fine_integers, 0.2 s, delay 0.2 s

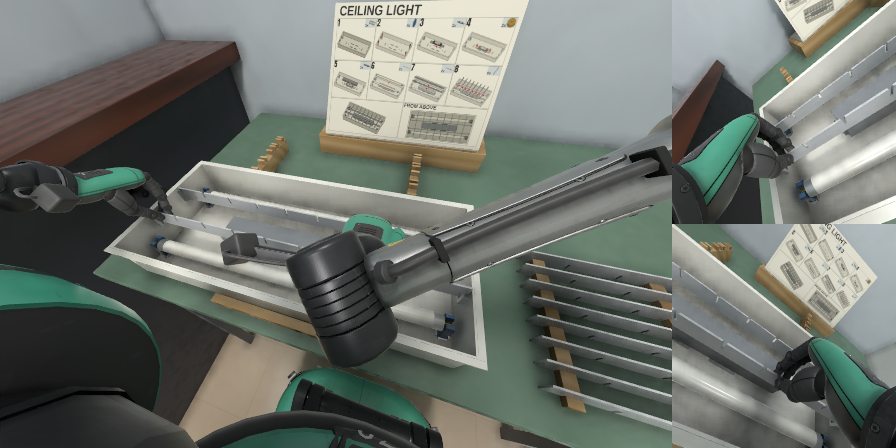R 328 63 98, 10 0 -100, 100 0 10, 0, tips 16 42 124, 25 53 125, 7 53 126, -10 43 56, -22 42 51. L 324 473 99, 8 0 -100, -100 -1 -8, 0, tips 16 -42 124, 25 -53 126, 7 -54 125, -10 -43 56, -22 -42 51. Base. Head 18 42. Camera 155 26 420, 58 23 -78, 30 -95 -6
32838,6252,9777,21711,21749,1098,0,1590,4195,12418,2502,5338,12524,687,5318,12584,-1046,4310,5575,-2211,4222,5099,32445,47284,9879,-21885,21695,-893,0,1618,-4223,12408,2507,-5348,12582,703,-5375,12458,-1029,-4277,5605,-2195,-4151,5074,0,0,0,3150,7299

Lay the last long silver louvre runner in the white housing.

32945,5979,8629,21738,21687,1032,0,1910,8288,9909,1889,3460,11506,352,2900,10974,-1066,4341,5546,-2144,4134,5068,32464,47572,8801,-21919,21619,-875,0,1990,-8237,9949,1770,-3073,11394,421,-3494,11278,-1043,-4304,5594,-2156,-4149,5068,13,3,-4,3130,7293
